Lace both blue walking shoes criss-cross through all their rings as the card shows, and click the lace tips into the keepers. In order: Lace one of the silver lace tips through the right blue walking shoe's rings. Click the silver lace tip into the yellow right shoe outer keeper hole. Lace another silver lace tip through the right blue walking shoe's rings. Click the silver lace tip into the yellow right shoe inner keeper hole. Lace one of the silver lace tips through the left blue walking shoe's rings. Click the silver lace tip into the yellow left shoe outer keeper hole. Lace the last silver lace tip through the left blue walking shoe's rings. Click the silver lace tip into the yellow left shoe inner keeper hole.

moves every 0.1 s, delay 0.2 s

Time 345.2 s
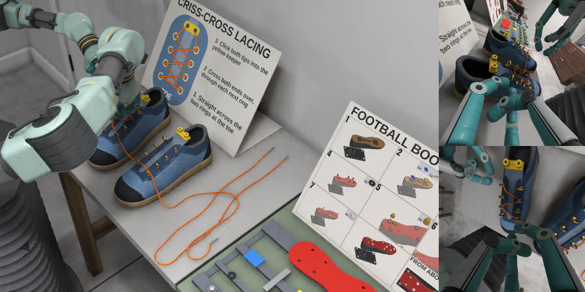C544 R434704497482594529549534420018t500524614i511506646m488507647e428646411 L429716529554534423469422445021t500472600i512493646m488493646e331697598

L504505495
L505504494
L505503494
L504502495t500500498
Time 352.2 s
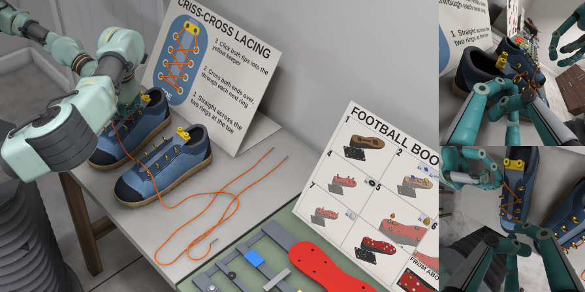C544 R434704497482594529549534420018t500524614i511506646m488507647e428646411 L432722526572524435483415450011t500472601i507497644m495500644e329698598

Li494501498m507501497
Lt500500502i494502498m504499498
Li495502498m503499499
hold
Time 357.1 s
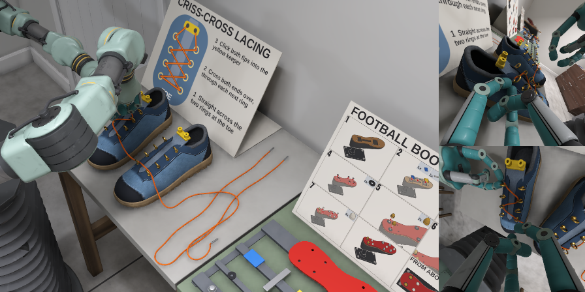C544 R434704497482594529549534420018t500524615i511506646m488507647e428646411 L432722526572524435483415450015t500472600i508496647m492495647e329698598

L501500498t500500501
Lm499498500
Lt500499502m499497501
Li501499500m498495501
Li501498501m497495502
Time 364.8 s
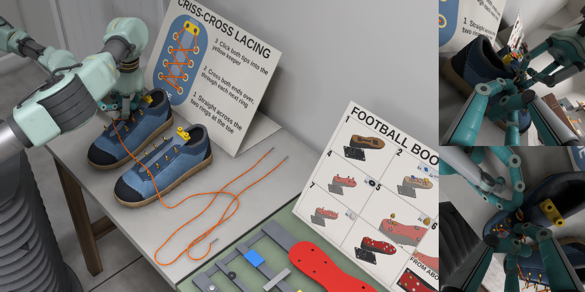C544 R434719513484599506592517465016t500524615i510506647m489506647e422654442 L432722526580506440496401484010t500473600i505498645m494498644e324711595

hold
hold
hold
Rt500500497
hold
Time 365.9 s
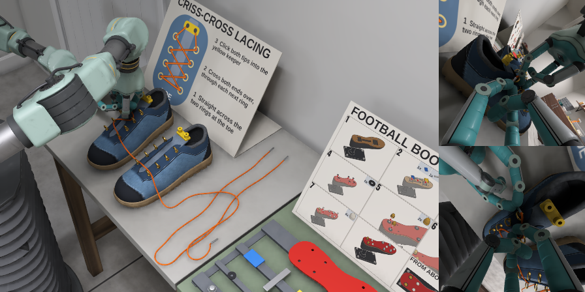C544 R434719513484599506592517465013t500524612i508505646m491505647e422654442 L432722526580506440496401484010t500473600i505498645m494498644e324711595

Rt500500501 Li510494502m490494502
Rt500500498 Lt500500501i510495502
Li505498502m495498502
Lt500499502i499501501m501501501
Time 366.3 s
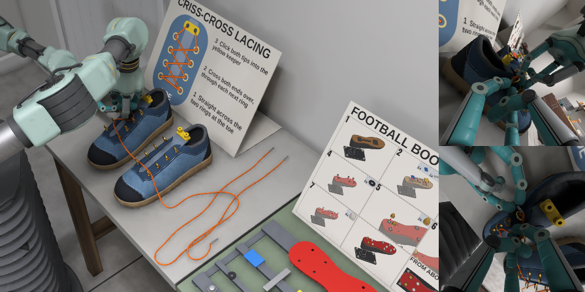C544 R434719513484599506592517465013t500524613i508505646m491505647e422654442 L432722526580506440496401484017t500473599i509495645m491495645e324711595

Lt500499502i496502500m504501500
hold
Rt500500501
hold
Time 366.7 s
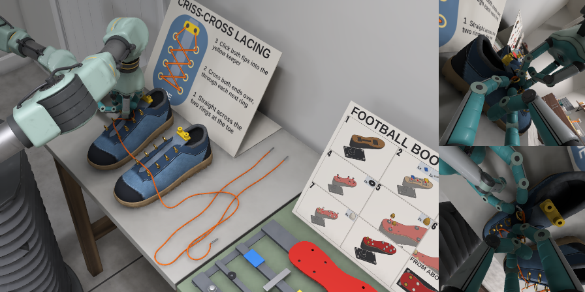C544 R434719513484599506592517465013t500524611i508505646m491505647e422654442 L432722526580506440496401484021t500472602i512494647m488494647e324711595

Rt500500502
Rt500500502
Lt500500499
Rt500500498
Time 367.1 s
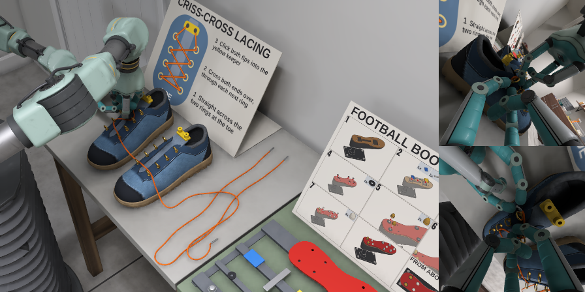C544 R434719513484599506592517465013t500524613i508505646m491505647e422654442 L432722526580506440496401484019t500472602i511495647m489494646e324711595

Lt500500501
Lt500500501
hold
R499500499
Rt500500501 Lt500501498
R499501499 Lt500501497
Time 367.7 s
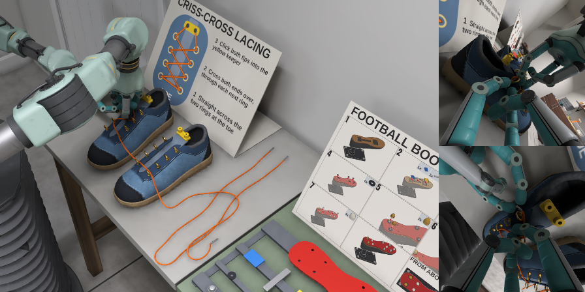C544 R434719513484599506592517465013t500524611i508505646m491505647e422654442 L432722526580506440496401484019t500472603i511495647m489494646e324711595

R499501498t500500502
R499501498
R499502498i501501501
Rt500500498i502501501 Lt500500501
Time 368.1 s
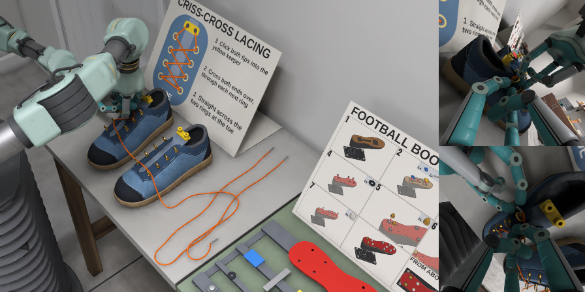C544 R434719513484599506592517465013t500524612i508505646m491505647e423654442 L432722526580506440496401484019t500472600i511495647m489494646e324711595

R499502499i503502502 Lt500499502
R499502499i505503503 Lt500499502
R499503499i507504503
R499504499i508506504 Lt500500501
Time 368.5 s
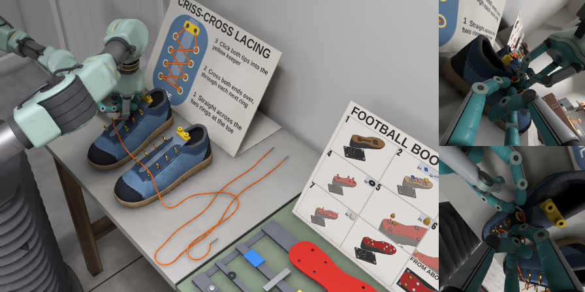C544 R434719513484599507592517465012t500524612i507504646m491505647e423654442 L432721526580506440496401484019t500472600i511495647m489494646e324711595

R499499499t500500501i510507505 Lt500501498
Ri512508506
Rt500500502i513509506
Ri514509506
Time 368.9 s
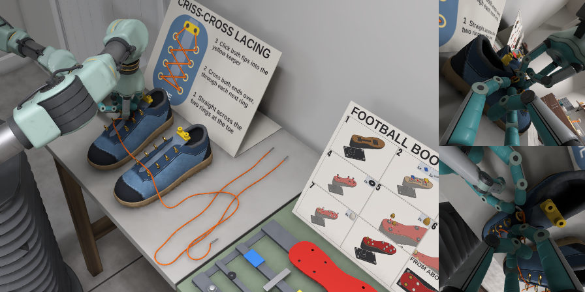C544 R434719513484599507592517465013t500524612i507504646m491505647e423654442 L432721526580506440496401484019t500472601i511495647m489494646e324711595

Ri515508506
Rt500500498 Lt500500501
Ri515507505
Ri515507505 Lt500499502
Ri515506505
L499498498499499502500
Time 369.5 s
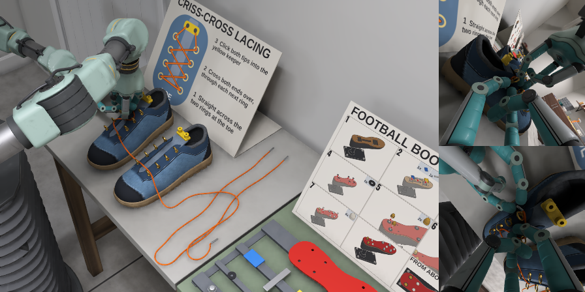C544 R434719513484598506592517465014t500524612i509505647m491505647e423654442 L432721526580506440496401484019t500472601i511495647m489494646e324711595

Rt500500501i514505505 L499498498498497505500t500500498
R500502499 L498498498496494509500t500501498
Rt500500502i513505505 L498498499495492511500
L497499500495491513500
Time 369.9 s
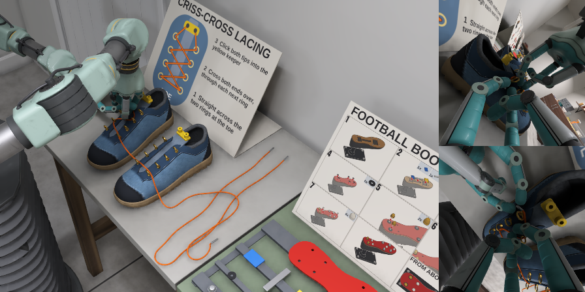C544 R434719513484599506592517465014t500524611i509505647m491505647e423654442 L432721526580507440498401485019t500472602i511495647m489494646e324709596

R499502500i512506505 L497499500495491513500
Rt500500498i511506505 L498501499496493512500t500500501
Ri510507505 L500502499
Ri509507505 L501502498499498504500t500499502
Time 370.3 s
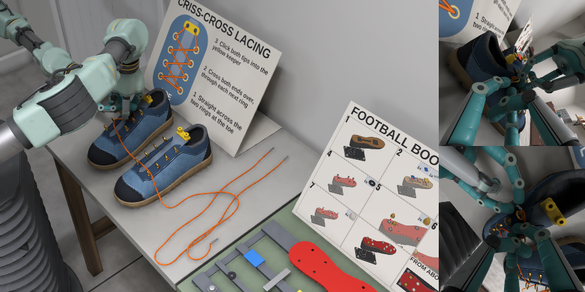C544 R434719513484599507592517465014t500524613i509504647m491505647e423654442 L431721525584515447512401492019t500472600i511495647m489494646e328697598

L502502497
Ri509506504 L502501497
Rt500500501 L502500497t500500498
L502500498t500501498
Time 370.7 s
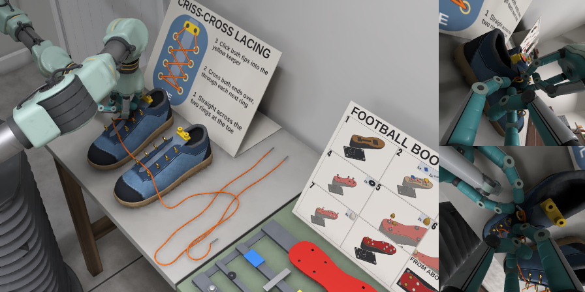C544 R434719513484599507592517465014t500524611i508505647m491505647e423654442 L432722525585519450519402494019t500472602i511495647m489494646e330693598

Rt500500502 Lm500500501
Ri510505504
Ri510504504 Lm499499502
Rt500500498 Lt500500501m498498503
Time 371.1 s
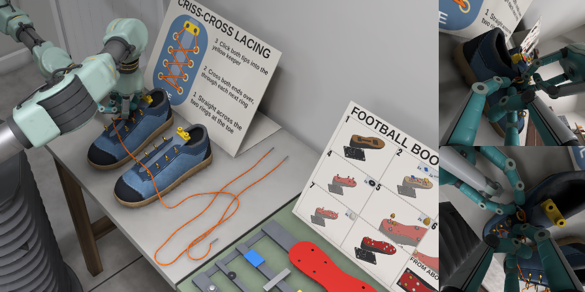C544 R434719513484599507592517465014t500524613i508506647m491505647e423654442 L432723525585519450519402494018t500472600i511495647m491495646e330694598

Ri510503504 Lt500499501m496497503
Ri510503505 Lt500499501m494496503
L501499498499501500500t500499501m493494503
Ri509502504 L502499499498503501500t500500501m492493503
Rt500500501 L502500499496506502500t500501499m491493503
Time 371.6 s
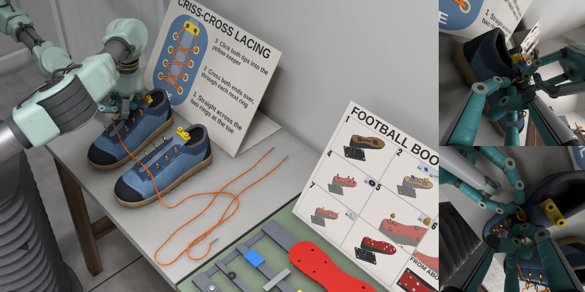C544 R434719513484599507592517465014t500524611i509505647m491505647e423654442 L432723525585519450519402494018t500472602i511495647m491495647e330694598

L503500499495508502500t500501498m490492503
Rt500500502 L502501498494509503500m490493503
Ri510504504 L502500499494509503500
L502500498494509503500i499499500m492494504
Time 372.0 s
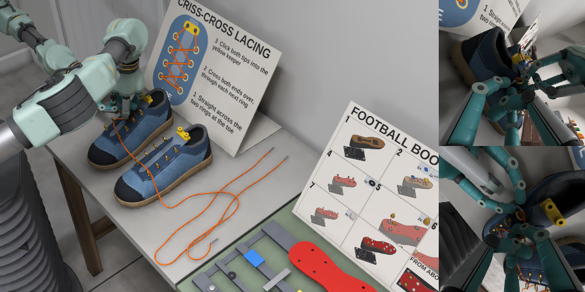C544 R434719513484599507592517465013t500524612i508505647m491505647e423654442 L432723526582519445520402497019t500472601i510495647m490494646e330695598

Rt500500498i510504503 L502500498495507502500t500500501m496497504
L501500497497505501500i500498501m501499503
Ri510505503 L501500497t500499502i500497501m504501501
Ri510504504 Li501497502m504502501
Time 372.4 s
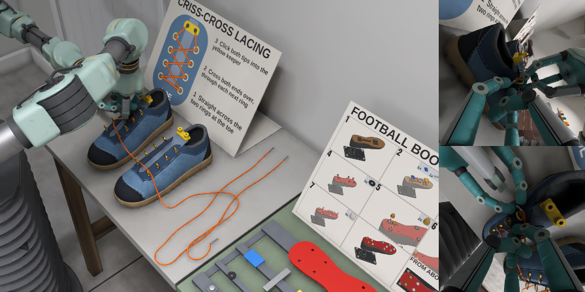C544 R434719513484599507592517465014t500524612i509505646m491505647e423654442 L433723526575517436524403502019t500472601i510495646m488493647e329698598

Ri510504505 Lm504502500
Ri508502504
Rt500500501i506501504 Lt500501498i502501500m497498499
Rt500500502i505501504 Li504501500m493495500
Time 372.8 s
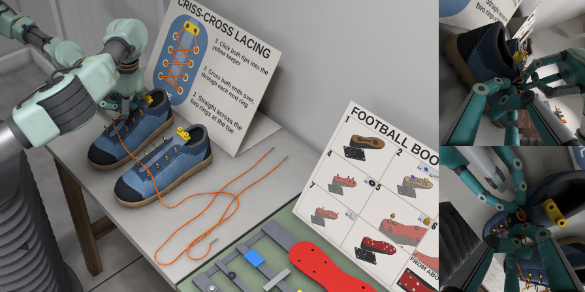C544 R434719513484599507592517465014t500524611i509505646m491505647e423654442 L432723526574517435524403502017t500471602i509494647m492495648e329699598

Ri505501504 Li506502501m493495500
Li494507496m504502496
Rt500500498i507504503 Lt500500501i488509493m511506493
Ri508505503 Li487507493
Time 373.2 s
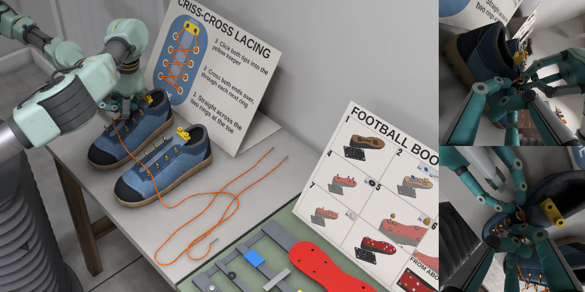C544 R434719513484599507592517465012t500524613i507503647m491505647e423654441 L433723526574517435524403502018t500472600i509496645m489494646e329699598

Ri509507502 Lt500499502i493501497
Ri510508502 Li490496497
Ri510508502 Li488493497
Rt500500501i510508504 Lt500500498i487492496
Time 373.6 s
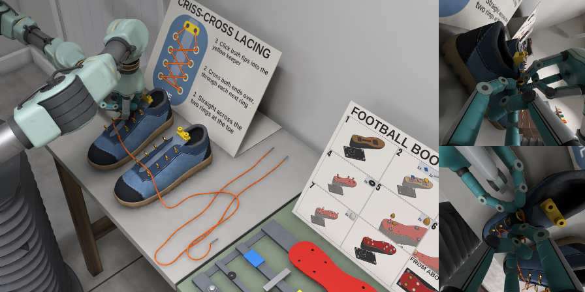C544 R434719513484599507592517465013t500524611i508504646m491505647e423654442 L433723525574517435524403502012t500472602i505502643m493498643e329700597

Ri509506505 Li486493495
Rt500500502i504503504 Lt500501498i485494493
Rt500499502i501500503 Li486498492
Ri499498502
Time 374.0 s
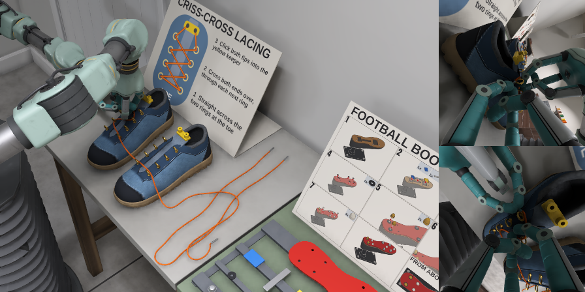C544 R434719513484599507592517465014t500524612i509506645m491505647e423654442 L433723525574517435524403502012t500472601i502496644m491497644e329700597

Rt500500498i499498502
Rt500500497i501499503
Ri505502503
Ri508504503
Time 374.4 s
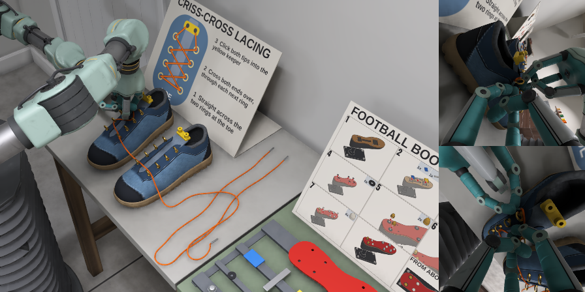C544 R434720513484599507592517465011t500524613i506503646m491505647e423654442 L433723525574517435524403502015t500472600i498492642m490499644e329700597

Ri510505502
Rt500500501i508504500
Rt500500502i508504500
Rt500500502i509505501 Li508510502
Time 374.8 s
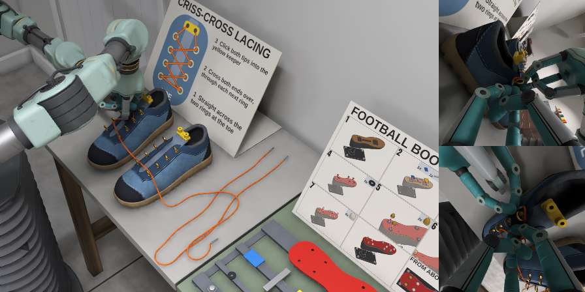C544 R434720513484599507592517465012t500524611i507504646m491505647e423654442 L433723525574517435524403502015t500472600i496489642m492501642e329700597

Rt500500502i509505503 Li508510502
Rt500500501i507504505
Rt500500498i501501503 Lt500500501
Rt500500497i497498502
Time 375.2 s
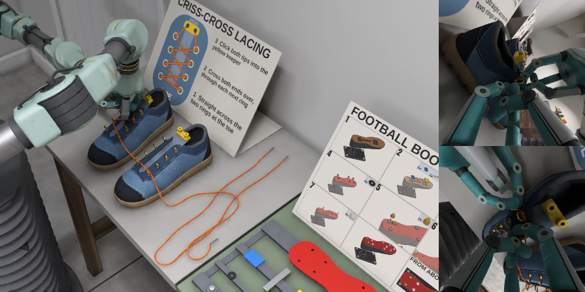C544 R434720513484599506592517465014t500524613i509505644m491505647e423654442 L433723525574517435524403502011t500472600i502493644m500505637e329700597

Ri495497501 Lt500499502
Ri495497501
Ri499500502
Rt500500501i504503503 Lt500501499
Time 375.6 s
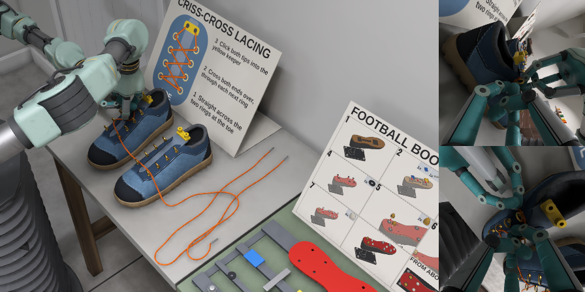C544 R434720513484599507592517465011t500524610i505503646m491505647e423654442 L433723526574517435524403502011t500472602i502493644m501505637e329700597

Rt500500502i509505503 Lt500501498
Rt500500502i508505500
Rt500500502i508504500
Rt500500501i508504500
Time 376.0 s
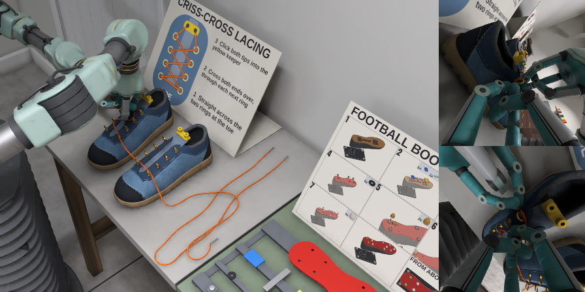C544 R434720513484599506592517465011t500524612i505503646m490505647e423654442 L433723525574517435524403502011t500472601i503493644m501505637e329700598

Rt500500498i510505502 L499498499t500500501
Ri511505505 L498497500
Ri507503505 L497496502t500499502
Ri501500503 L497495502
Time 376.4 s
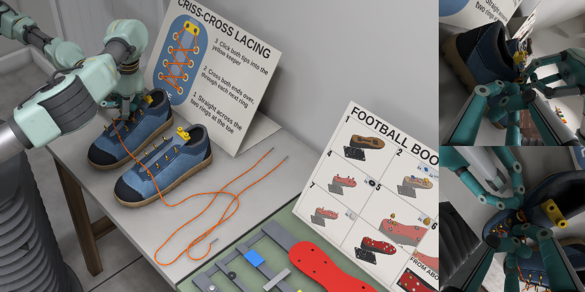C544 R434720513484599506592517465013t500524613i509505644m491505647e423654442 L433723525574517435524403502011t500472600i503493644m501505637e329700598

Ri498498502 L497496502
Rt500500501i496497501 Lt500500498
Ri497498501 Lt500501498
Rt500500502i501501503
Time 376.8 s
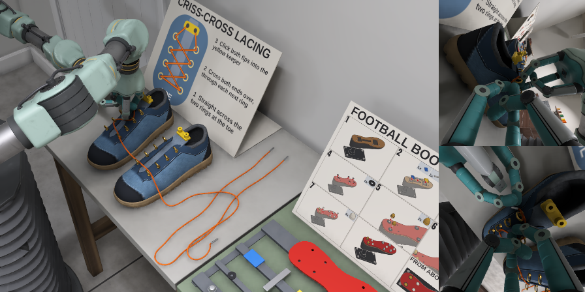C544 R434720513484599507592517465012t500524611i507504646m491505647e423654442 L432722527574517435524403502011t500471602i503493644m501505637e328699598

Rt500500502i505503503
Rt500500501i509506503
Rt500500498i509506502 Lt500500501
Ri508505500 Li507501502m491490508
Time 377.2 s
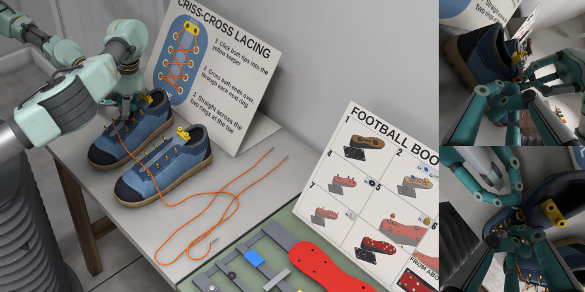C544 R434720513484599507592517465011t500524613i505503647m491505647e423654442 L432722526574517435524403502011t500472600i503493644m501505637e328699598

Rt500500498i509505501 Lt500499501
Ri510505502 Lt500499501m491491507
Ri511505505 Lm495496504
Rt500500501i507503505 Lt500501498
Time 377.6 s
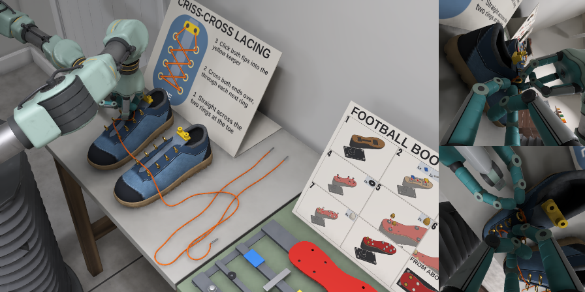C544 R434720513484599506592517465013t500524611i508505644m491505647e423654442 L432722527574517435524403502015t500472602i509494646m494497644e328699598

Ri503500504 Lt500501498
Rt500500502i500498502
Rt500500502i499498502
Rt500500501i500499502
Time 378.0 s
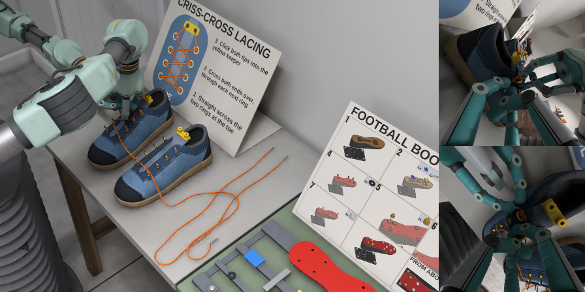C544 R434719513484599507592517465013t500524612i508505646m491505647e423654442 L432722527574517435524403502018t500472600i510494646m490494647e328699598

Rt500500498i503501503 Lt500500501
Ri506503504
Ri510505504 Lt500499502
Ri511507503
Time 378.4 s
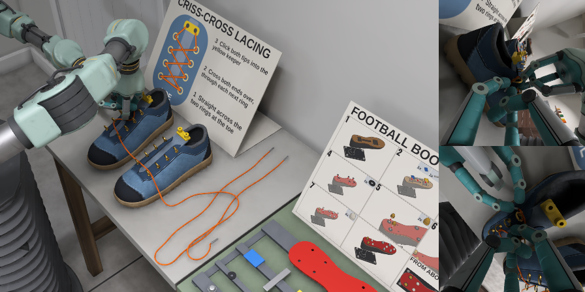C544 R434720513484599507592517465011t500524612i505503646m491505647e423654442 L432722527574517435524403502018t500472601i510494646m490494647e328699598

Ri509506501
Rt500500501 Lt500501498
Ri510506502 L499499498498498501500
R500501499t500500502i511505504 L497500498495495502500
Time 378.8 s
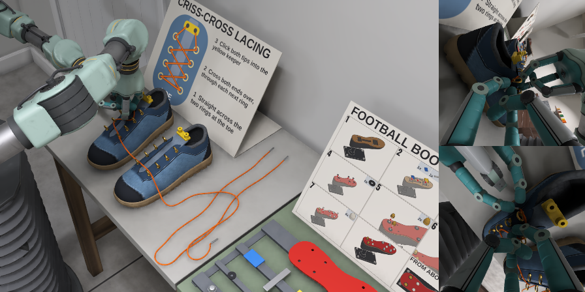C544 R434720513484599506592517465013t500524611i507505646m491505647e423654442 L432722527574517435524403502018t500471602i510494646m490494647e328699598

Rt500500502i510504505 L495501497492491503500
Rt500500501i505501504 L494502496489488503500
Rt500500498i502499503 L494503496487486503500t500499501
Ri499499502 L494503496486485504500
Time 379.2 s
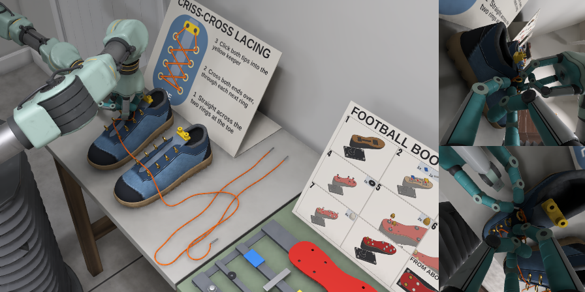C544 R434720513484599507592517465014t500524613i509505645m491505647e423654442 L431722526577515438525404507018t500473600i510494646m490494647e326700598

Ri499499502 L494503496487486503500t500499502
Ri501501503 L495502496489487503500
Ri505504504 L497502496493491502500t500500501
Rt500500501i509506505 L500501496496495501500t500501498
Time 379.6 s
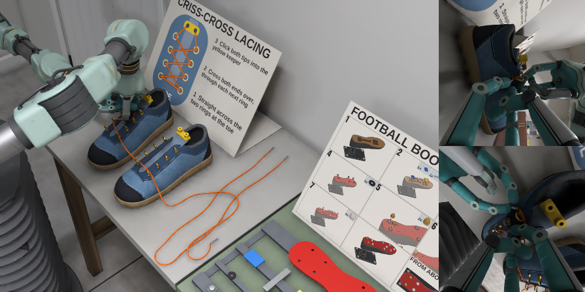C544 R435720513484599507592517465011t500524611i505502646m491505647e423654442 L430724526586510450527408528018t500472602i510494646m490494647e323707596

Ri512508504 L502501496
Rt500500502i511508503
R499501499t500500502i510507502 L502500497
Rt500500501i512508503 L502500498
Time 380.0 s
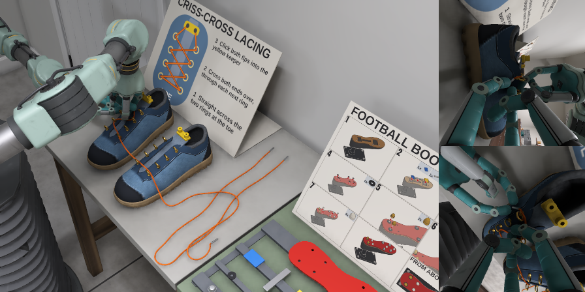C544 R434720513484599507592517465012t500524612i506503646m491505647e423654442 L430725525589509455526410534018t500472601i510494646m490494647e323711595

Rt500500498i513508505 L501500498t500500501
Rt500500497i513507506 Lm500499500
Ri510504505 Lt500499502m499498501
Ri508501505 Lm499497501
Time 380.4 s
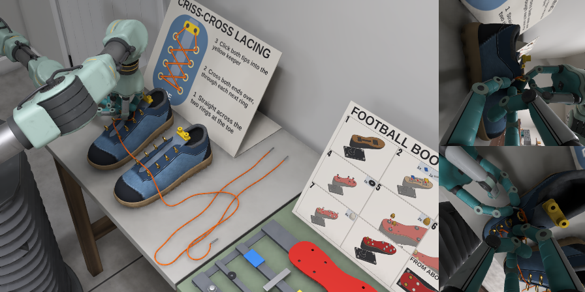C544 R434720513484599506592517465013t500524612i508506645m491505647e423654442 L430725524589509455526410534017t500472601i510494646m490495646e324711595

Ri506499504 Li501499501m498496502
Rt500500501i505499504 Lt500500498m498495502
Rt500500502i506499504 L501499499499501500500i501498501m498494502
Ri508501504 L501499499498503500500t500501498m497493502
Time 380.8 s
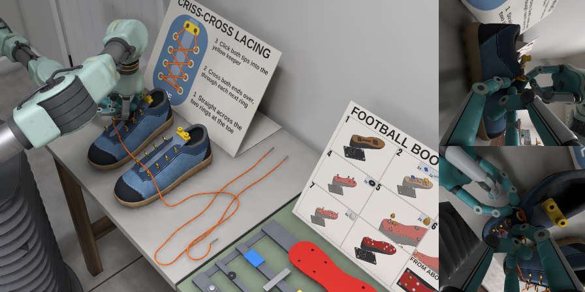C544 R434720513484599507592517465012t500524611i507504646m491505647e423654442 L430725524589509455526410534018t500471602i510495646m490495646e324712595

Rt500500502i510503505 L501500499497504499500i502498501m497493503
Rt500500501i513505505
Rt500500498i515506504 L501501498
Ri513506504
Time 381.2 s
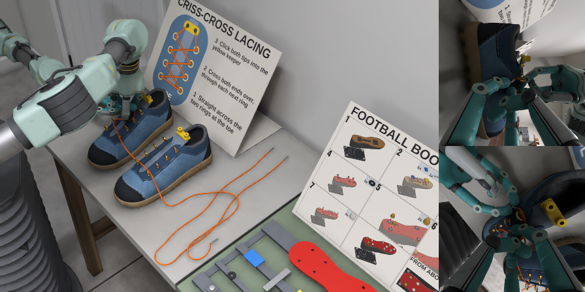C544 R434720513484599507592517465012t500524613i506503646m491505647e423654442 L430725525588507453526410535018t500472600i510494647m490493647e323712595

Ri513506503 Lt500499503i500501500m499501500
Ri514507505
Ri515507505 L501500498500501501500m499501499
Rt500500501i513507506 L502499498498503500500t500500498m498500500
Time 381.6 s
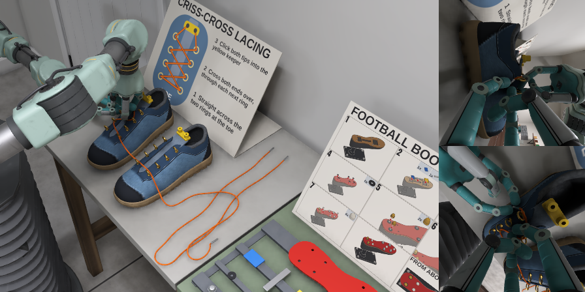C544 R434720513484599506592517465013t500524611i508505645m491505647e423654442 L430725525587506452526410536018t500472602i510495647m490495647e323713595

Ri511506506 L502499499496506499500t500501497m498499500
Rt500500502i510505505 L501500500495506499500t500501498i502497501m500499501
Rt500500502i509504505 Li503495502m500498501
Rt500500501i509504505 Li504493503m502497502
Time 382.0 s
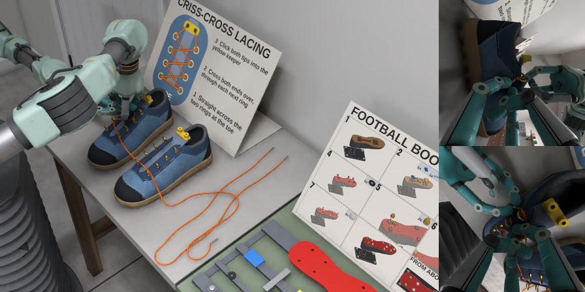C544 R434720513484599507592517465013t500524612i508505646m491505647e423654441 L431725525585505448528411537017t500472600i509496646m489495646e323714594

Rt500500498i508504505 L500499498500500500500t500500501i505492503m502496501
Ri509504505 Li506491504m503496501
Ri510505505 Lt500499502m503496500
Ri512505505 Lm501497500
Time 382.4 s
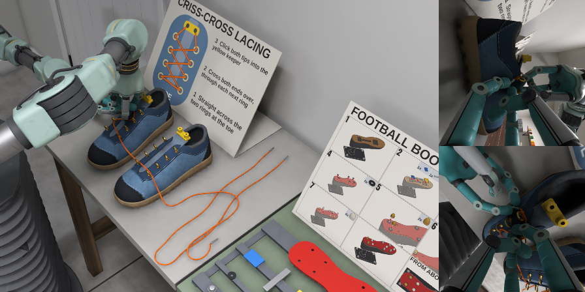C544 R434719513484599507592517465013t500524612i507504646m491505647e423654442 L430725525584504446528412538018t500472601i510494646m490494647e322716593

Ri513506505 L501501498
Rt500500501i515506505
Ri516507505 L500501498501499500500t500501498i500501500m497502500
Rt500500502 L500500498502498501500m495504500
Rt500500502i516507505 Lm493505500
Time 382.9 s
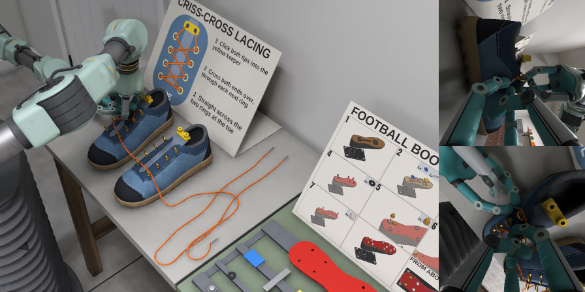C544 R434719513484599507592517465013t500524611i508505646m491505647e423654442 L430725525584504446528412538018t500471602i510494647m492492647e322716594

Rt500500501i516508506 L500498499i501499501m494503500
Rt500500498 Lt500500501i502498502m500499500
Ri514508506 Li503497502m503497500
Ri513507506 Lt500499502i504496503m504497500
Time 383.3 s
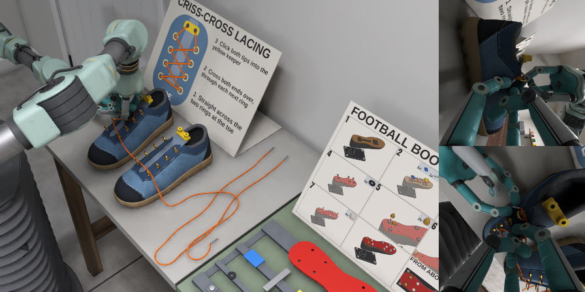C544 R434720512484599507592517465013t500524613i509504646m491505647e423654441 L430725525585505448528412537019t500472600i509495646m485498646e322715594

Ri512507505 Li504495502
R500499499i511506505 L500499499i505494503
Rt500500501i510506505 Lt500500498
Ri510505505 Li505494502
Rt500500502 Lt500501498
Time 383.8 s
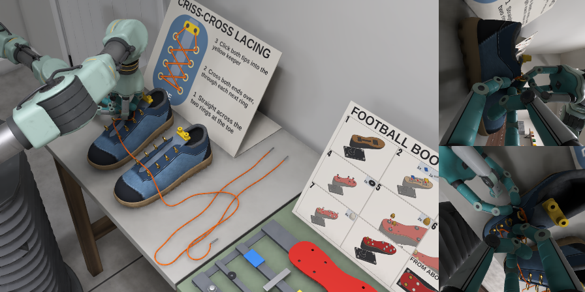C544 R434719513484599506592517465013t500524611i508505646m491505647e423654442 L430725525585505448528412537019t500471603i510494647m489494647e322714594

Ri509504505
Li505497502
Rt500500498i508503504 L500499498501499500500t500500501i504498502
L500499498502498500500i503499502
